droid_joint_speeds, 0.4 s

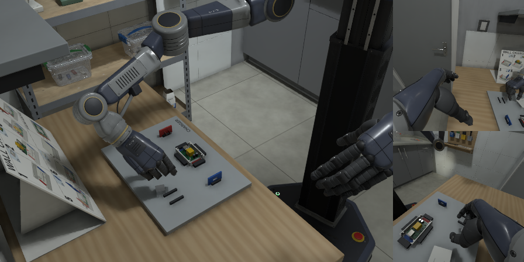R joints 22 83 -103 22 139 -99 -77, 551 -201 896, -45 5 -89, 11 99 0, 25, tips 15 19 124, 15 75 125, 7 44 74, -10 40 66, -21 39 60. L joints 41 56 -25 107 61 -96 45, 516 184 1121, 12 -65 -75, -99 -10 -7, 96, tips 15 12 123, 21 -106 124, 4 -106 125, -13 -107 122, -28 -104 102. Torso joints 553. Base. Camera 1041 339 1605, -58 -51 -64, -64 77 -3

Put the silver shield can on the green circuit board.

[0.40, -0.08, 0.14, 0.51, -0.01, 0.81, 0.87, 0.74, 0.000, 0.000, 0.000, 0.000, 0.000, 0.000, 0.000, 0.000, 0.000, 0.000, 0.000, 0.000, 0.000, 0.000, 0.000, 0.00, 0.00, 0.00, 0.00, 0.00, 0.00, 0.00, 0.00, 0.000, 0.000, 0.000, 0.000, 0.000, 0.000, 0.000, 0.000, 0.000, 0.000, 0.000, 0.000, 0.000, 0.000, 0.000, 0.000, 0.000, 0.000, 0.000]
